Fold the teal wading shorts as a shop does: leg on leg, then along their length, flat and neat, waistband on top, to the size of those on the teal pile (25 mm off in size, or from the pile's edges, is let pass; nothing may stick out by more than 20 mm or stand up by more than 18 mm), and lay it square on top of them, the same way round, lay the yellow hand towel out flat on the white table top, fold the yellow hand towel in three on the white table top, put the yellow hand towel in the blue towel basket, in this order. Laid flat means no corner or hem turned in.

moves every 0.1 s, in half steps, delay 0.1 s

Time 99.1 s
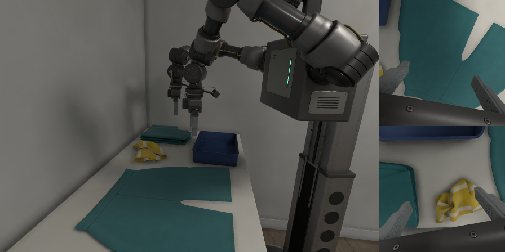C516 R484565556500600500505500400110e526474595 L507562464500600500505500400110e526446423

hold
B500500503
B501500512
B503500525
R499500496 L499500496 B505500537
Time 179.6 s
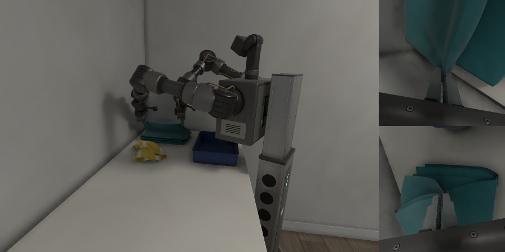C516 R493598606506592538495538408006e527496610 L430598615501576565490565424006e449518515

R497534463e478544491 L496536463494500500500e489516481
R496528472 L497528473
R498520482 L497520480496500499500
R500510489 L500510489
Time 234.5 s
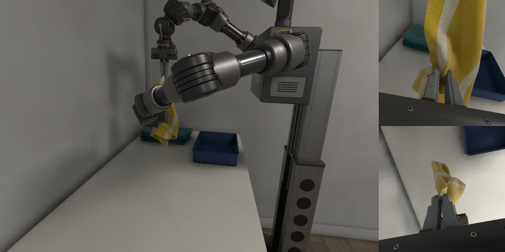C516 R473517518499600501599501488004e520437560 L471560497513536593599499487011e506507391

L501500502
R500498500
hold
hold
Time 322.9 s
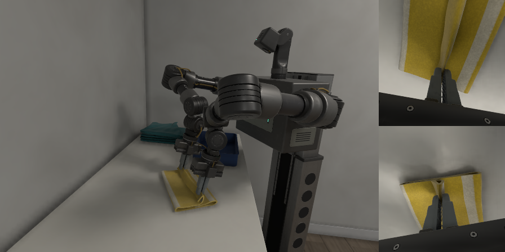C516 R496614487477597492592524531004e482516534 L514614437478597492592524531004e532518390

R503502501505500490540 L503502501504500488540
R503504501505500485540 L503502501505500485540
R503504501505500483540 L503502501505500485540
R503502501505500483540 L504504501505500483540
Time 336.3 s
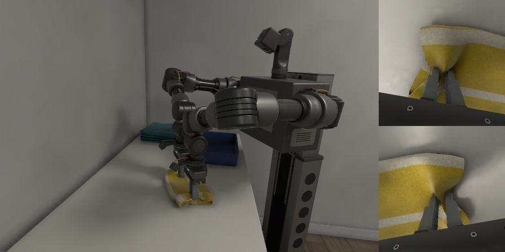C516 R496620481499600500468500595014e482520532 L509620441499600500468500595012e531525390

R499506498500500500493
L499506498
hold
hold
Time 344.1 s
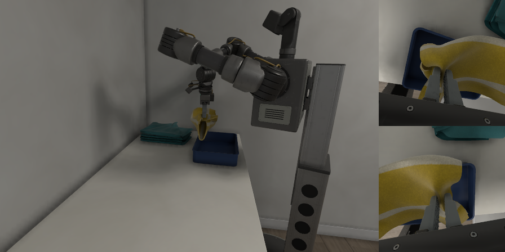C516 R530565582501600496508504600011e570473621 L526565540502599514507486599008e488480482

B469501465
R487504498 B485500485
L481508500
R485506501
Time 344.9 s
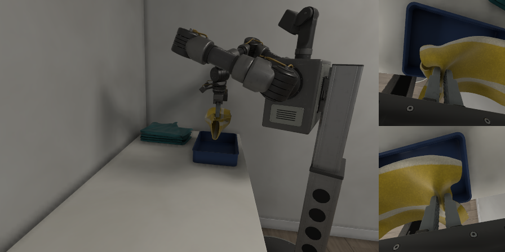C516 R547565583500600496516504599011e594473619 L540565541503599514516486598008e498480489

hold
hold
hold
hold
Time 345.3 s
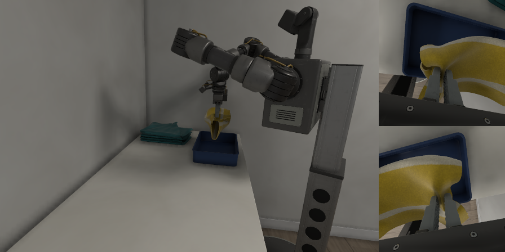C516 R546565583500600496516504599011e594473619 L540565541503599514516486598008e498480489

hold
hold
R499506498 L497506499
R501510497 L499512498
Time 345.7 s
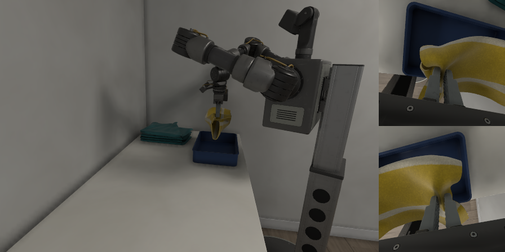C516 R547565583500600497516504599011e595473619 L540565541502599514516486598008e498480489

R502518495 L502518495
R502524495 L504524492
R504530492 L504530492
R502534493500502500500 L502536493500502500500
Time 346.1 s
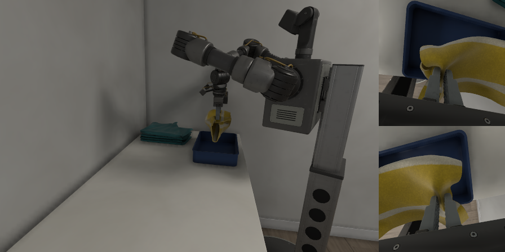C516 R547568582500600497516503599011e593475619 L540568540502599514516486598008e497482490

R502538495 L501536496
R501538497 L501538496
R502538499 L501536497
R502536499 L502538499
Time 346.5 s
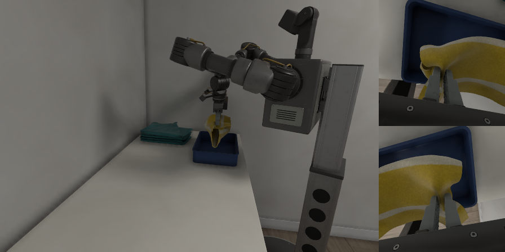C516 R547576581500600496517504599011e591480620 L540576539503599513516486598008e496488491

R502538499 L500538500
R500538500 L500538500
R500538500 L500536500499502503500
R500536500 L500538500
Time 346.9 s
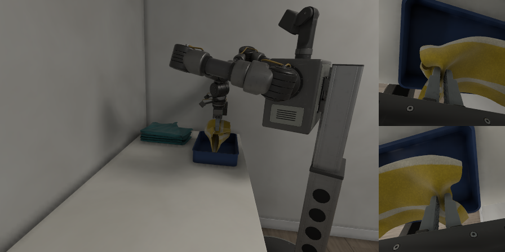C516 R548584581500600496516504599011e589486620 L540584539503599513516486598008e495494493

R500538500 L500536500498500501500
R500538500 L502538499
R500538500e491522499 L499536498498500501500
R500536500 L499538498
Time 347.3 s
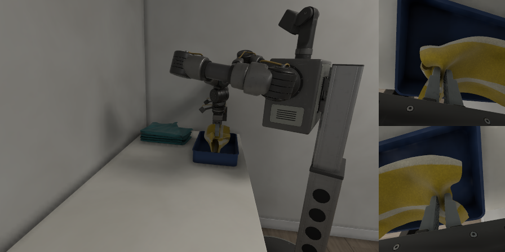C516 R548591581500600496517504599011e587492620 L541591539502599512516488598008e495501495

R500538500 L500538500e503524509
R501536497 L502538499
R500534500 L500534500498502501500
R500530500 L500528500
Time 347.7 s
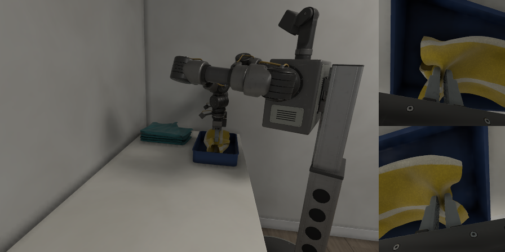C516 R547599581500600497517504599011e585496620 L541599539502599512516488598008e495506497

R500522500 L499522498498500501500
R500514500 L500514500
R500508500 L500508500
hold
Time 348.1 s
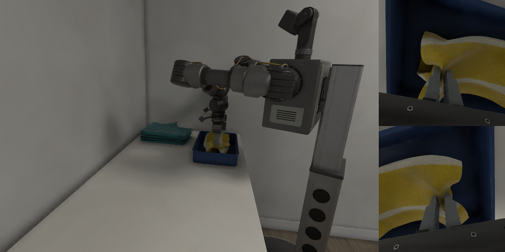C516 R547603581500600496516504599011e585500620 L540603539502599510516489598008e496510497

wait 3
R500502500 L500504500
R500506500 L500508500
R500514500 L497514499498502501500
R500518500 L496518499
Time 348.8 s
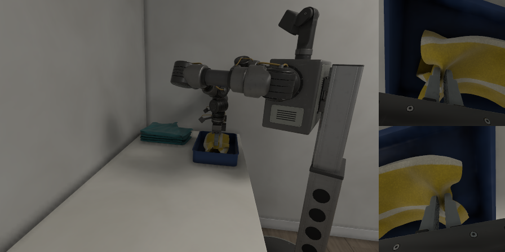C516 R547603581500600497517504599011e584501620 L540603539501599511516489598008e496511498

R500524500503500501500 L496522499496500501500
R500526500 L496526501496500501500
R500528500 L496526501496500499500
R500526500502502499500 L498526501496500499500
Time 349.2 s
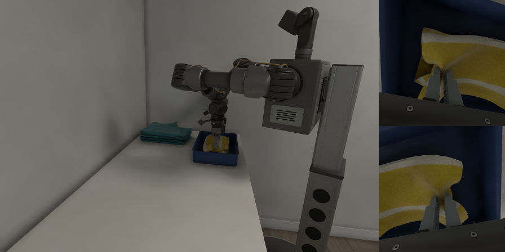C516 R547608581499600498516503599011e583504619 L539608539501600508517492598008e496514498

R497528499 L497526499494500502500
R497526499504500499500 L497528499494500502500
R500524500 L496526499494500502500
R500522500 L498522501494500502500
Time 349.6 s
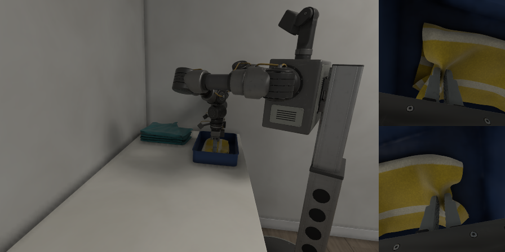C516 R547613581500600499517501599011e582509618 L539613539501600505517495598008e497518500

R500518500 L500516500
R500512500 L500510500496500501500
R500506500 L498506501
hold
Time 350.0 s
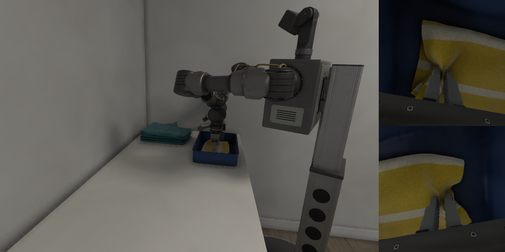C516 R547617581500600499516501599011e581511617 L539617540500600502516498599008e499520502

hold
hold
R500502500 L500502500
R500506500 L500506500
R500508500 L499508498497500499500
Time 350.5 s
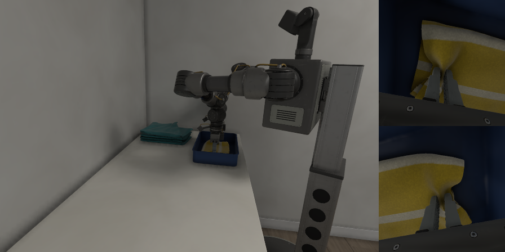C516 R547617581500600500516500599011e581512617 L538617540500600502516498599008e499521502

R500508500 L499508498
R500508500 L500506500
R500508500 L500506500498500501500
R502508499 L500506500
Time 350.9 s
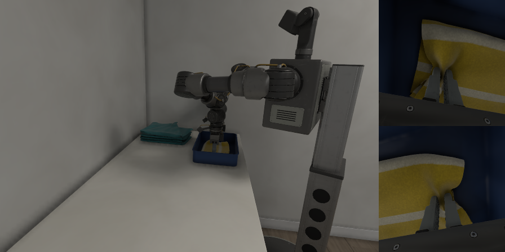C516 R547618581500600500516500599011e581512617 L538619540500600501516499599008e499522502

hold
hold
hold
R502506506500500500513 L500502494500500500516
R501504510 L499502490
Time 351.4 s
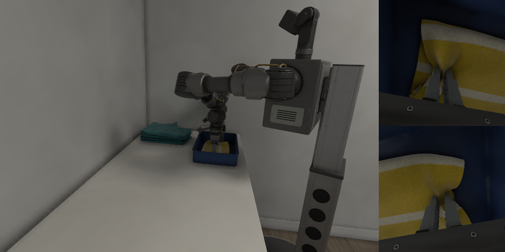C516 R547619581500600500516500599011e581513617 L538619540500600500516500599008e499522503

Re501494502
L499502496
hold
hold
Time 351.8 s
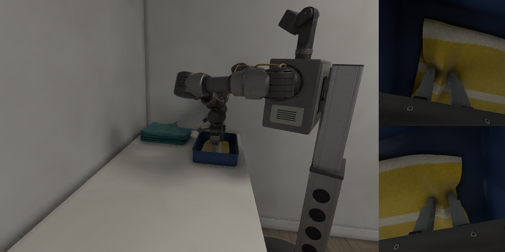C516 R547619582499600500516500599024e581512618 L538619538500600501516500599024e499522502

hold
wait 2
R503502508502500499514 L498500494500500500514
R505502513 L498500488
hold
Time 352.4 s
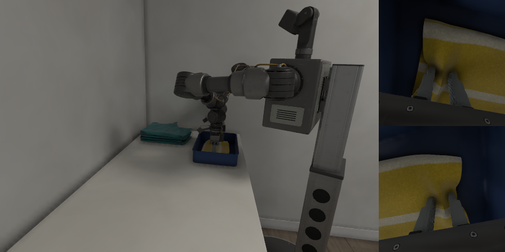C516 R547619582499600500516500599024e581512618 L538619538500600501516500599024e499522501

R502502506
hold
hold
L499500498
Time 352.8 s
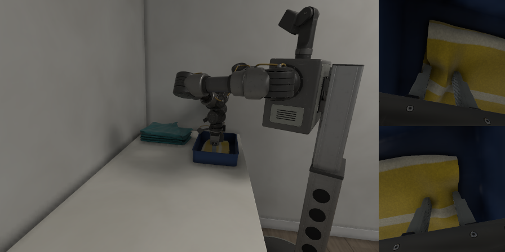C516 R547619584500600500516500599038e582512618 L538619537500600501516499599038e498522500

hold
hold
hold
R500500506500500500514 L500502494500500500514
R502500512 L498502488
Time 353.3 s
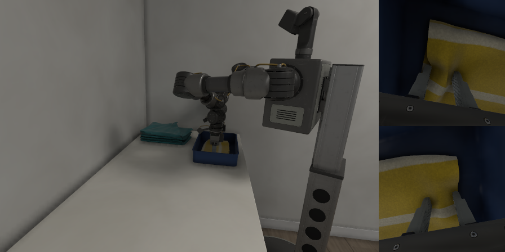C516 R547619584500600500516500599038e582512618 L538619536500600501516499599038e498522500

R502502512
L499500496
hold
hold
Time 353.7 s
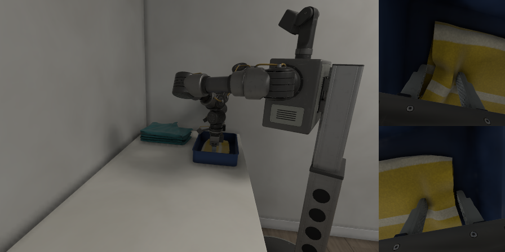C516 R548619586500600500516500599052e583512619 L538619535500600501516499599052e497522499

hold
R500500500
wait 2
R500494500 L500494500
R500486500 L499484498
R500474500 L500472500
R500464500 L502464499e502466506
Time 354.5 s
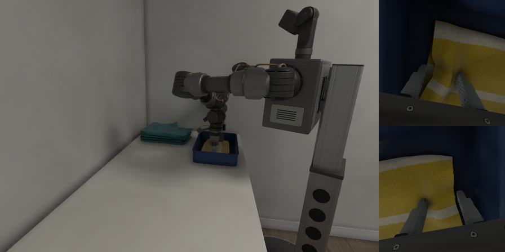C516 R548618586500600500516500599052e583511620 L537618535500600501516499599052e497521499

R500454500 L500456500
R502450499 L502450499
R500448500 L500446500
R500448500 L500446500
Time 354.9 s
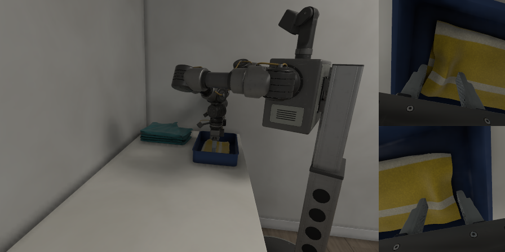C516 R548610586499600500516500599052e584504620 L538610535500600501516499599052e497514499

R500446500 L500448500502500499500
R499448498 L500448500
R500452500 L500452500502500499500
R500458500 L500458500502500499500
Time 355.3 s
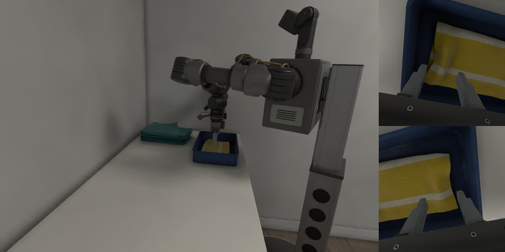C516 R548599586499600500516500599052e586497621 L538599535500600502516498599052e496506497

R500468500 L500468500
R500476500 L500478500502500499500
L500488500
hold
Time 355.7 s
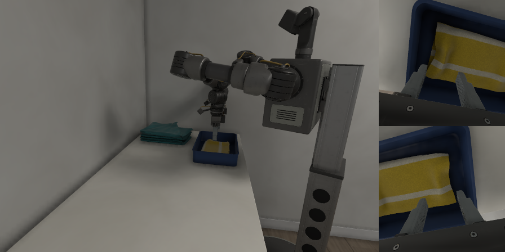C516 R548593586499600500516500599052e587492621 L538593535500600503516497599052e496501496

hold
hold
R500488500 L502490499e502482499
R500476500 L502478499e503462497
R500460500 L499460498e508438493
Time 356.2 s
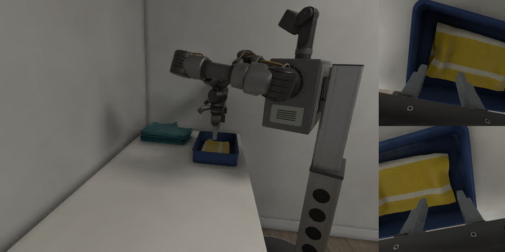C516 R548592586500600500516500599052e588491621 L538592535500600503516497599052e496499495

R502450499e514458497 L501448497
R502440499 L499440498
R502440499 L501440497
R499440498 L499440498
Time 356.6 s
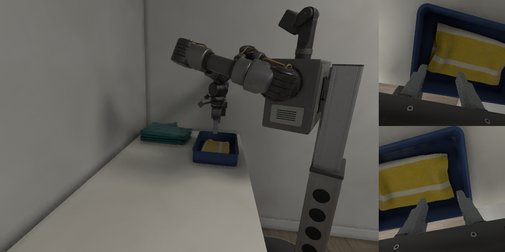C516 R548582586499600500516500599052e590484620 L538582534500600503516497599052e497488494

R499440498 L499440498
R500440500 L499440498
R500442500 L501442497
R500452500 L501454497
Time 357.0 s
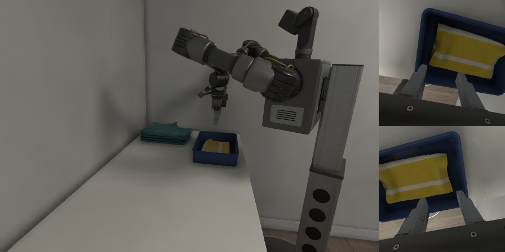C516 R548572586499600500516500599052e593476620 L538572534500600503516497599052e499479490

R500468500 L500468500
R500484500 L500484500
hold
hold
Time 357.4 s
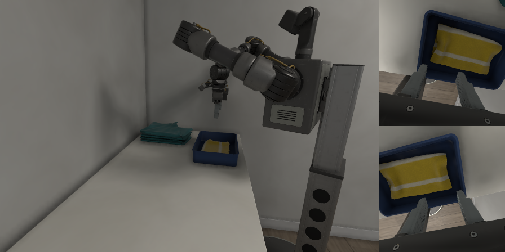C516 R548563586500600500516500599052e596472619 L538563534500600503516497599052e500474487

L500500500
hold
hold
hold
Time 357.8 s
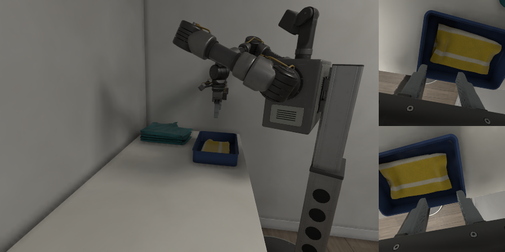C516 R548563586500600500516500599052e596472619 L538563534500600503516497599052e500474487

hold
hold
hold
hold
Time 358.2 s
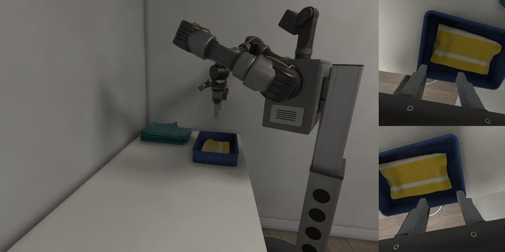C516 R548563586500600500516500599052e596472619 L538563534500600503516497599052e500474487

done
